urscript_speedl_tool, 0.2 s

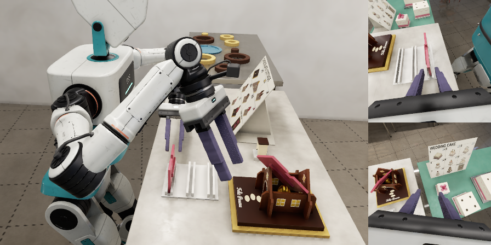R 111 417 583, 42 88 -22, -47 0 -88, 60. L -23 657 1025, -4 76 -65, -100 0 6, 36. Base. Camera 736, 1 47 88, 100 -2 0

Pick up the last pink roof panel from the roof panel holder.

speedl(in_tool([0.000, 0.000, 0.000, 0.00, 0.00, 0.00]), a=5) # right
rq_move(136) # right
speedl(in_tool([0.001, -0.001, 0.061, 0.00, 0.00, 0.00]), a=5) # left
rq_move(208) # left
set_base([0.000, 0.000, 0.00])
